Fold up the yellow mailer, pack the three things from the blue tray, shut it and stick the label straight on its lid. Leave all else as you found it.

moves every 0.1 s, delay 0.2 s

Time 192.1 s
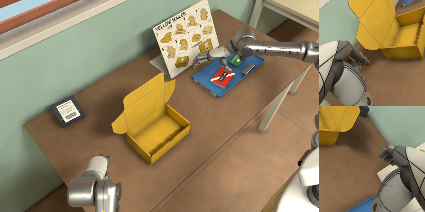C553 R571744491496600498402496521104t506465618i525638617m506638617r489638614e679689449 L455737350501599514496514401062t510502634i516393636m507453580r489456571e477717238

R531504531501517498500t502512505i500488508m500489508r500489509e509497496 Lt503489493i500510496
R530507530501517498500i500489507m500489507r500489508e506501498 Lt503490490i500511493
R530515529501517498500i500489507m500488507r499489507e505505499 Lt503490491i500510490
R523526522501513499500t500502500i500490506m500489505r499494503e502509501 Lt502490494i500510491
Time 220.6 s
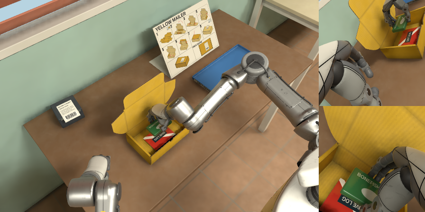C553 R501756416500600500431500573052t513515634i525584636m507584636r489584631e597694442 L455737350501599514496514401010t517468622i518430624m507453580r489457571e477718239

R503542501t501531493e496525499
R502537500t501531493 Le499503503
R501526499t501531493
R502515499t501531493
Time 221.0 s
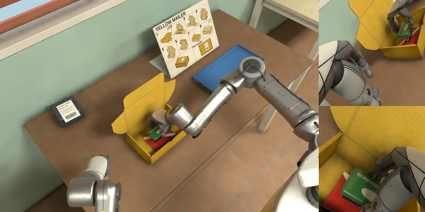C553 R501771416500600500432500573052t513515634i525584636m507584636r489584631e596703442 L455737350501599514496514401010t517468622i518430624m507453580r489457571e476719239

R503509500t501531493
R501501501t501531493
Rt501531493
Rt501531493
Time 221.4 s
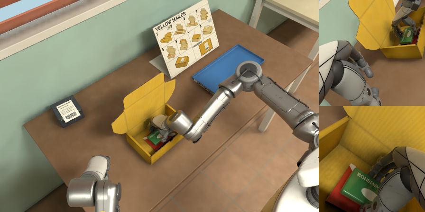C553 R501777416500600500432500573052t513515634i525584636m507584636r489584631e596706442 L455737350501599514496514401010t517468622i518430624m507453580r489457571e476718239

Rt501531493
Rt501531493
R502499501t501531493
R502499502t501531493
Rt501531493
Rt501531493
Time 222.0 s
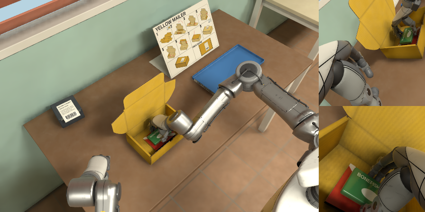C553 R502777417500600500432500573052t513515634i525584636m507584636r489584631e596706442 L455737350501599514496514401010t517468622i518430624m507453580r489457571e476718239

Rt501530493
Rt501530493
Rt500516498i499492499m500495499r500498500
Rt500500501i500500501m500499500r500500501
Rt500499500i500501500m500501500r500501500
hold
Rt500501500i500501500m500501500r500501499
Rt500500499i500501500m500501500r500502500
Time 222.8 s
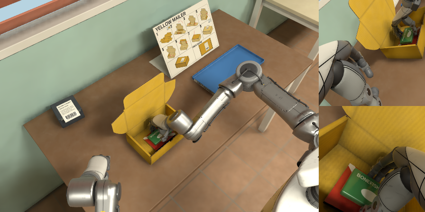C553 R502777417500600500432500573056t512513634i525585636m507585636r489585631e596706442 L455737350501599514496514401010t517468622i518430624m507453580r489457571e476718239

Rt499496500i500505500m500505500r500505500
Rt499495499i500506499m500507499r500507500
Rt499496500m500505500r500505500
Rt500499500m500502500
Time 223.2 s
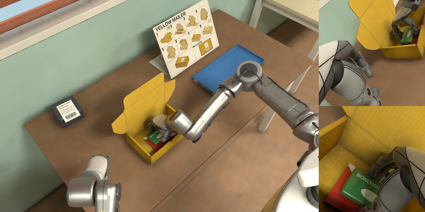C553 R502777417500600500432500573064t512510634i525589636m507590636r489590631e596706442 L455737350501599514496514401010t517468622i518430624m507453580r489457571e476718239

R501494500t500501500
R501486500t500502500
R502475500
R502466500
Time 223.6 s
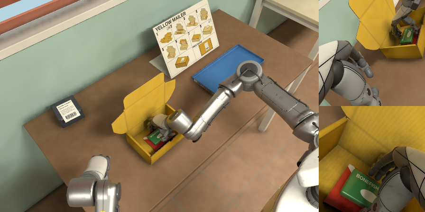C553 R502775417500600500432500573067t512509634i525592635m507592636r488592631e596706442 L455737350501599514496514401010t517468622i518430624m507453580r489457571e476718239

R501460499
R501457499
R501465500
R502481500
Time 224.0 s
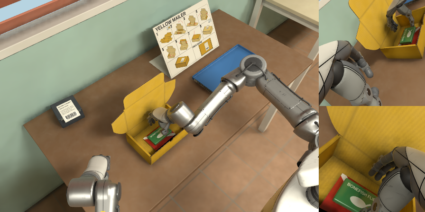C553 R502759417499600500432499573066t512510634i525592635m507592636r489592631e598696442 L455737350501599514496514401010t517468622i518430624m507453580r489457571e476718239

hold
hold
hold
hold
R509481506500502500500t500499500i500501500m500501500r500501500e506486501
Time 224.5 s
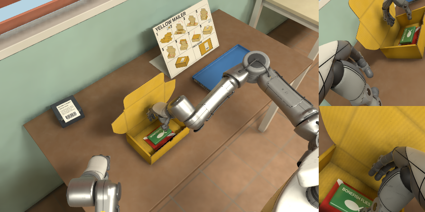C553 R502755417500600500432500573066t512510634i525592635m507592636r488592631e598693442 L455737350501599514496514401010t517468622i518430624m507453580r489457571e476718239

R518466513500504500500t499495500i500505500m500505500r500505500
R531468522500507500500t499492500i500508500m500508500r500508500
R541482530500509500500t498490500i500510500m500511500r500511500
R546490535500509499500t498489500i500511500m500511500r500511500e541491515
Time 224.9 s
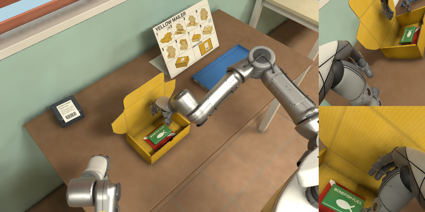C553 R506746420499600500435499576071t512507634i525595635m507595636r488595631e602688443 L455737350501599514496514401010t517468622i518430624m507453580r489457571e476718239

R546491535500509499500t498489500i500509501m500511500r500510500
R546491534500510499500t498489498i499509499m500511499r500511499
R547492534500510499500t499490497i500510497m500511497r500511497
R545492536500510499500t499492496i500508496m500509496r500509497
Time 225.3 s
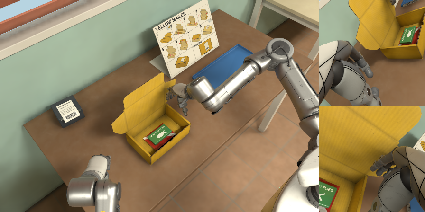C553 R527741436499600500447499585102t509492633i525610636m507610636r488610631e624684451 L455737350501599514496514401010t517468622i518430624m507453580r489457571e476718239

R542492539500511500500i500508496e540495504
R532493545500512500500i500507497e532495502
R520493550500512499500i500505497
R505496553500511499500i500505497
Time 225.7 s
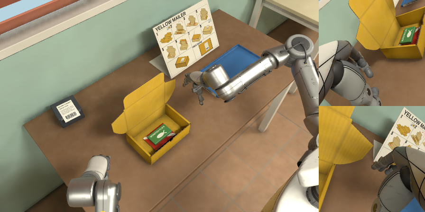C553 R543738452499600500461499592104t508484630i524613634m507619632r488619628e641682453 L455737350501599514496514401010t517468622i518430624m507453580r489457571e476718239

R493498554500511500500
R484499553501510500500
R480499552501510500500e470507499
R479499552501510500500i501504497e465506497
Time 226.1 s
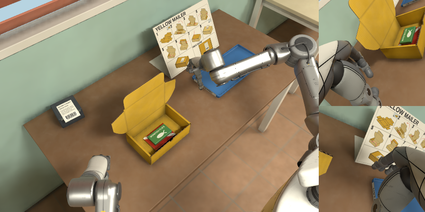C553 R543737472500600499475501597104t508484629i524614634m507619632r488619628e641683453 L455737350501599514496514401010t517468622i518430624m507453580r489457571e476718239

R479499552502510500500i501504497e461507495
R478499552502510501500i501504497e456511493
R479499552502510501500i500504497e452513490
R485500553502511501500i500504497e450515487
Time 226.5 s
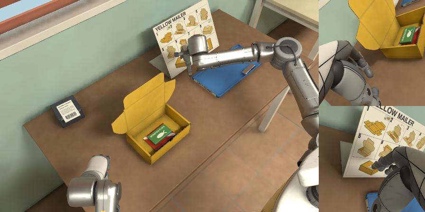C553 R533737497500600498491502600104t508484629i525614634m507619632r488619628e624686451 L455737350501599514496514401010t517468622i518430624m507453580r489457571e476718239

R494501552502512501500i500504497e450515484
R516503543502513501500i500505497
R537503531503513500500i500505497
R552504519503513500500i500505497
